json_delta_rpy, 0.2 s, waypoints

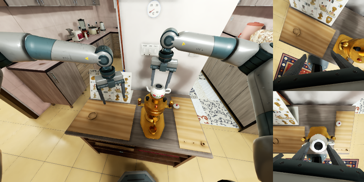R 578 -162 1157, 1 0 -100, -32 -95 0, 76. L 521 115 1107, 0 0 -100, 38 -93 0, 108. Camera 140 -4 1521, 73 -3 -68, -4 -100 0

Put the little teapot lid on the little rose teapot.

{"right": {"position": {"x": -0.4, "y": -10.0, "z": 20.0}, "rotation": {"roll": 0.0, "pitch": -0.1, "yaw": 0.2}}, "left": {"position": {"x": 0.1, "y": -0.1, "z": -0.1}, "rotation": {"roll": 0.3, "pitch": -0.5, "yaw": 0.0}}}
